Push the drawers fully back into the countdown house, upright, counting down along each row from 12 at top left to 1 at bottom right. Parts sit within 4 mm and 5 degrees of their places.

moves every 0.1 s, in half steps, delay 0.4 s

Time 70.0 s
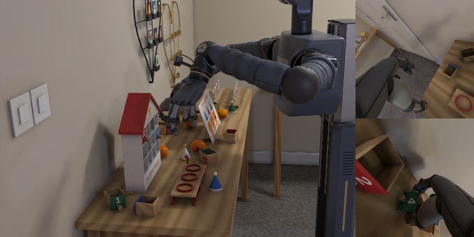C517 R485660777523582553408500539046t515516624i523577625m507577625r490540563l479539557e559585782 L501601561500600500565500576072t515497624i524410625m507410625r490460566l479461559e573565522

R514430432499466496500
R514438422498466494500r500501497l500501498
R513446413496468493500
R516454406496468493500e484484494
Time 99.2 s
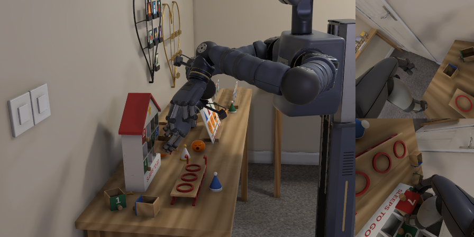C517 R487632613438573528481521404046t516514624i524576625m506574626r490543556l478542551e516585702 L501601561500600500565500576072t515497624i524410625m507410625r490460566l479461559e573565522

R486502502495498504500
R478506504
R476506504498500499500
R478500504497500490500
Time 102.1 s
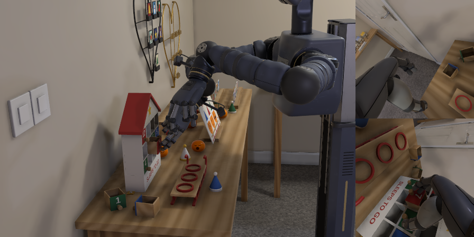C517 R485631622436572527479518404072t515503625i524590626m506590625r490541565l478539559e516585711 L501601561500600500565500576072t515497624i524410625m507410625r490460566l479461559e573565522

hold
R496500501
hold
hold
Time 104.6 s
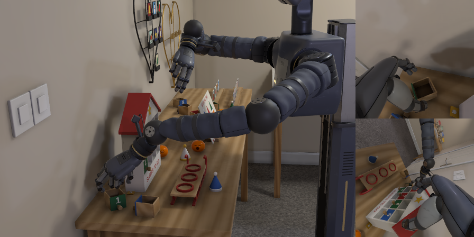C517 R498590645458590497508500400073t515503625i524590626m506591626r490541566l479539559e523568746 L447647570481591537589499546072t515497624i524410625m507410625r490460566l479461559e553588537

L501534502t500494500i500505500m500505500
L501542502i500505500m500505500
L500538500t500495500i500505500m500505500
L500530500t500495500i500505500m500505500
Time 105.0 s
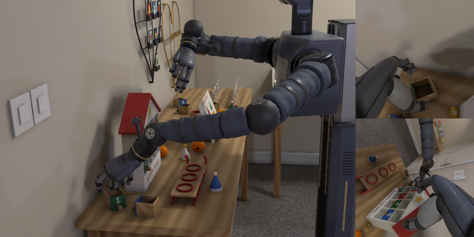C517 R498590645458591497508500400073t515503625i524590626m506591626r490541566l479539559e523568746 L447649570480591537589500546072t515497624i524410625m507410625r490460566l479461559e553588537

L500518500i500505500m500505500
L500508500t500496500i500505500m500505500
Lt500496500i500505500m500505500
Lt500496500i500505500m500505500
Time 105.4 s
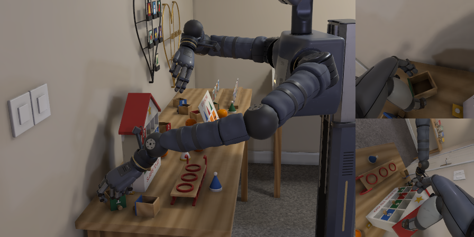C517 R498590645458591497508500400073t515503625i524590626m506591626r490541566l479539559e523568746 L447657570481591537589500546059t515490624i524416625m507417625r490460566l479461559e552592539

Lt500501500i500505500m500502500
Lt500497500i500501500
Lt501490499i499503500m500504499r500500498l500500499
Lt501482498i499505499m500507498r500500497l500500497
Lt501482497i499508499m500508498
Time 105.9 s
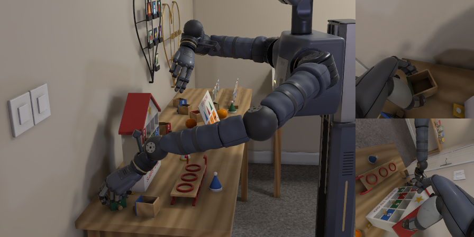C517 R498590645458591497508500400073t515503625i524590626m506591626r490541566l479539559e523568746 L447659570481591537589500546048t515486624i524423625m507423626r490460566l479461559e552594539

L502496499t501482497i499510498m499510497r500500497
L504482501498504499500r500500497l501499498
L509464504495508497500l501499498
L517454510488516495500t501482497r500500497l501499498
L527452513481526491500m500509498l500500498e503460487
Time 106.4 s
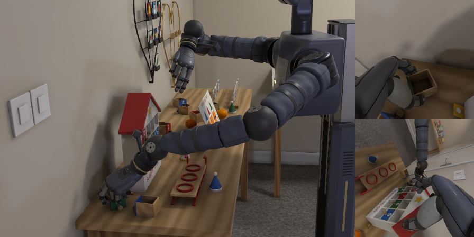C517 R498590645458591497508500400073t515503625i524590626m506591626r490541566l479539559e523568746 L447659570481591537589500546046t515484624i524423625m507423625r490460563l479460557e552593539

L531460514478530489500r500499497l500500498e499462490
L531468516478532489500e504468491
L533472514481532491500r500499498l500499498
L534472509481532491500
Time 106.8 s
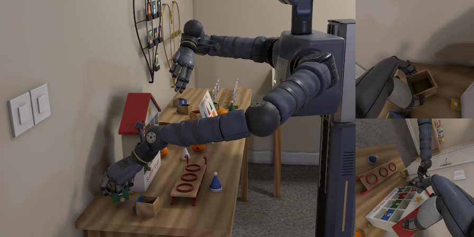C517 R498590645458591497508500400073t515503625i524590626m506591626r490541566l479539559e523568746 L450652571487594533593500538045t515484624i523424625m506424625r490460560l479459555e553590537

L538472508481532491500
L540472508481532491500r499499499l500499499
L541474507481532491500
L543474507481532491500
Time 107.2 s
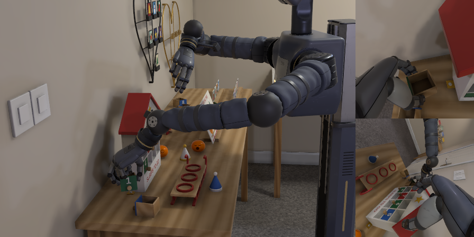C517 R497590645458591497508500400073t515503625i524590626m506591626r490541566l479539559e523568746 L457645574500598519599497515045t515484624i523424625m506424625r490459557l479459552e554583535

L545474504483532490500
L546476502483532490500
L546478502483532492500
L546480502483532492500e515478487
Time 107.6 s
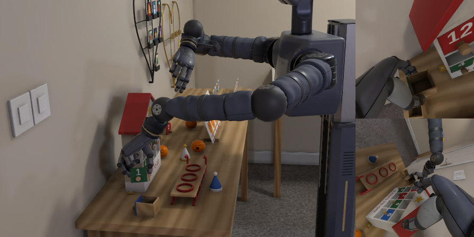C517 R498590645458591497508500400073t515503625i524590626m506591626r490541566l479539559e523568746 L466639575509600503599491491045t515484624i523424625m506424625r490458556l478458551e556578533

L547480504483534492500
L549480503483534492500
L548482501483532492500
L548484501483532492500
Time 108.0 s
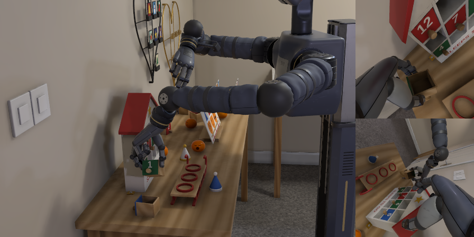C517 R498590645458591497508500400073t515503625i524590626m506591626r490541566l479539559e523568746 L475634574514598489595484472045t515484624i523424625m506424625r490458556l478458551e559575530

L548486501485534492500
L546486502485534492500
L544488502485534492500t500482497i500509499r500499499
L545492504485534492500
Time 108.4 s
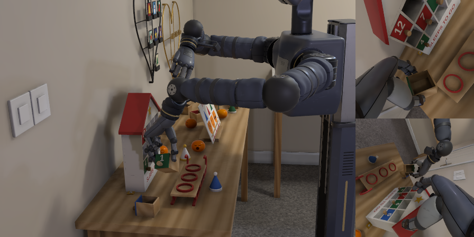C517 R498590645458591497508500400073t515503625i524590626m506591626r490541566l479539559e523568746 L487630574513595471582473450045t515484624i523424625m506424625r490458556l478458551e563571528

L543492505485534492500
L543492505485534492500
L543494505485534492500e506486498
L541496505487534491500
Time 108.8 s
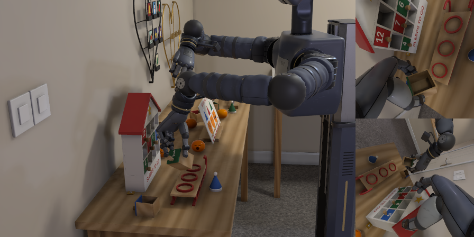C517 R498590645458591497508500400073t515503625i524590626m506591626r490541566l479539559e523568746 L497627574509590457565462434046t515484624i524424625m506424625r490458556l478458551e566569526

L540498508487534491500
L538500508487534491500
L536500509487534491500
L534500511487534491500
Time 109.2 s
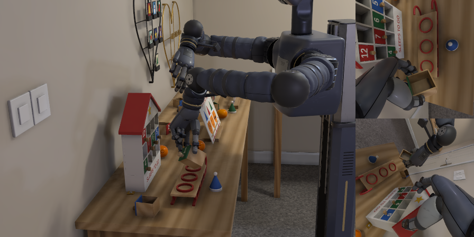C517 R498590645458591497508500400073t515503625i524590626m506591626r490541566l479539559e523568746 L506625575501584446544450425045t514484624i524424625m506424625r490457556l478458551e568567525

L534502511487534491500
L532504512487534491500
L530506512487534491500
L527506513489532491500
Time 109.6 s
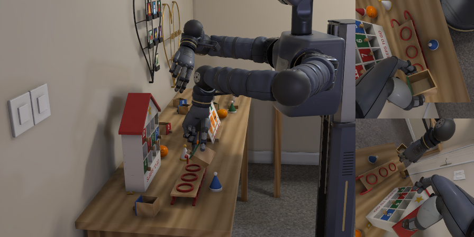C517 R498590645458591497508500400073t515503625i524590626m506591626r490541566l479539559e523568746 L514625576491578439520441422045t514484624i524424625m506424625r490457556l478458551e568567525

L515502508494520493500
L505500503
hold
L500500500500500500500
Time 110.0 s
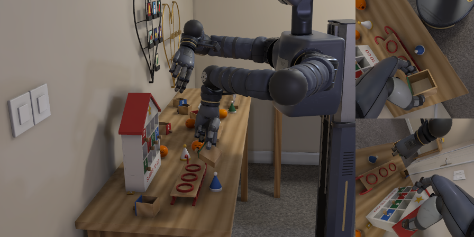C517 R498590645458591497508500400073t515503625i524590626m506591626r490541566l479539559e523568746 L520626579479573435496433426045t514484624i524424625m506424625r490457556l478458551e567566526

L502500501499502498500
L510502507495514495500t502482497m500509498
L520506513490528493500
L526508518489534491500e479492514
L524508518489536491500
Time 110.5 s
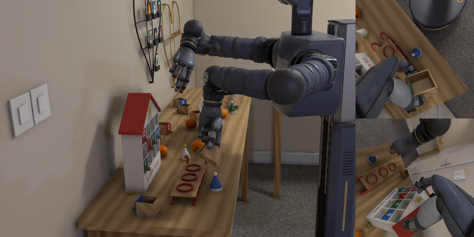C517 R498590645458591497508500400073t515503625i524590626m506591626r490541566l479539559e523568746 L522626579477572435489432428045t514484624i524424625m506424625r490457556l478458551e566566526

L522508519489536491500
L520510521489534489500
L519510522489534489500
L517512522489534489500
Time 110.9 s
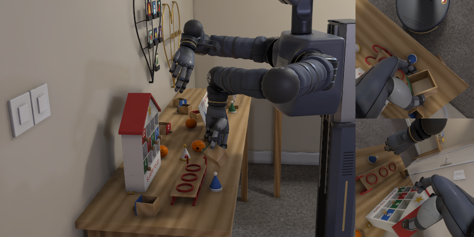C517 R498590645458591497508500400073t515503625i524590626m506591626r490541566l479539559e523568746 L525627582469570435474429435046t514484624i524424625m507424625r490457556l478458551e563566528

L517512522490534488500
L515512523490534488500
L513510523489534489500
L511510524489534489500e465494532
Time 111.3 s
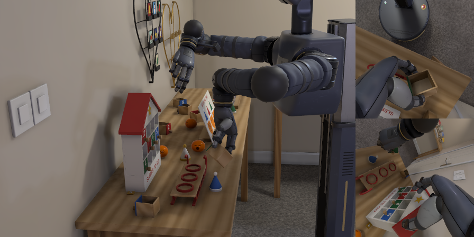C517 R498590645458591497508500400073t515503625i524590626m506591626r490541566l479539559e523568746 L529629587456567440451427454046t515484624i524424625m507424625r490457556l478458551e556565532

R501500502 L511512526490534488500
L511512526490534486500
L509512525490534486500
L507512525490534486500
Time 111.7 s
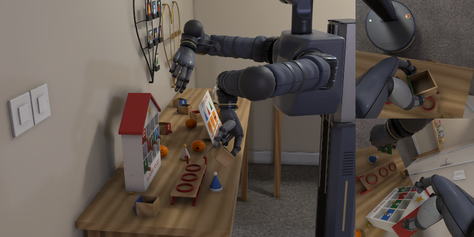C517 R498590645458590497508500400073t515503625i524590626m506591626r490541566l479539559e523568746 L532632592447567447435429475046t515484624i524424625m507424625r490457556l478458551e549566538

L505512526490534486500
L505512526488534487500t503482497
L505512526488532487500
L503512524490532486500
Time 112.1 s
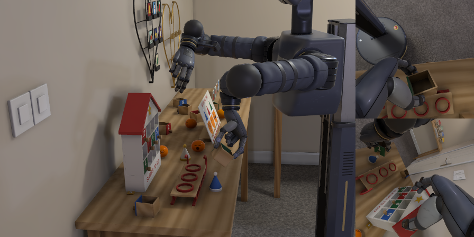C517 R498590646458591497508500400073t515503625i524590626m506591626r490541566l479539559e523568746 L534635598442569457424435499046t515484624i524424625m507424625r490457556l478458551e542566546

L502512522490534486500
L502512522489534484500
L503512524487532485500e477494546
L500512523487532485500e478474556
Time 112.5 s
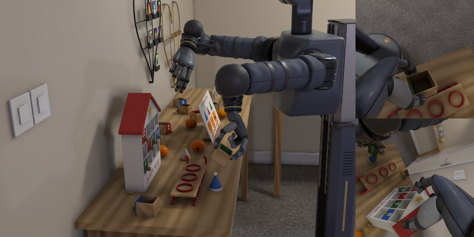C517 R498590646458591497508500400073t515503625i524590626m506591626r490541566l479539559e523568746 L534637604439571465421443521046t516484624i524424625m507424625r490457556l478458551e535568555

L500510521487532485500e481476553
L499510519489532484500
L498514517489532482500
L498514515487532483500
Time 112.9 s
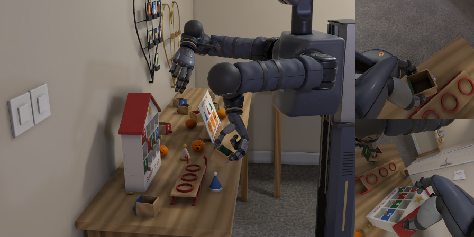C517 R498590645458591497508500400073t515503625i524590626m506591626r490541566l479539559e523568746 L535641610440576475424456548046t516484624i524424625m507424625r490457556l478458551e531568565

L497514513487530483500
L497512511487530483500t500482497
L497514511487532483500
L496518509487532483500
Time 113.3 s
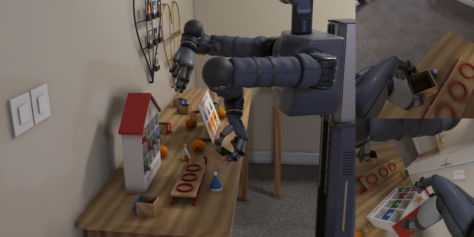C517 R498590646458591497508500400073t515503625i524590626m506591626r490541566l479539559e523568746 L535643614445581482434471569046t516484624i524424625m507424625r490457556l478458551e527566574

L496524507487530483500
L496532507487528483500
L496542507488520487500
L497546505493512491500e498538515
